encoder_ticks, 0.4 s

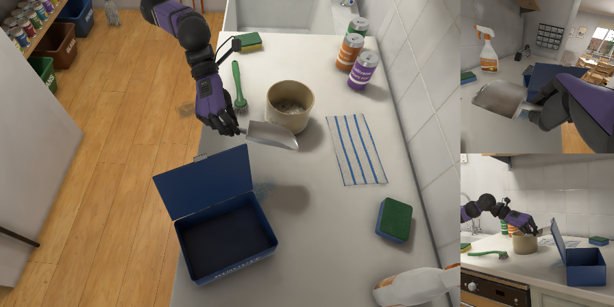R joints -40 -2 116 23 -57 24, 430 296 153, 20 48 -86, 98 -5 20, 10, tips 15 34 122, 24 59 122, 7 59 122, -8 29 64, -17 31 57. Torso joints 522. Base. Camera 849 342 710, -53 -7 -85, -10 99 -3
1597,2031,3363,2306,1395,2325,10,15,34,122,24,59,122,7,59,122,-8,29,64,-17,31,57,522,0,0,2048

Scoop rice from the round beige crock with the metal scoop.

1494,2176,3358,2610,1309,1892,0,18,54,113,22,50,120,6,50,118,-8,29,63,-16,30,58,522,0,0,2048
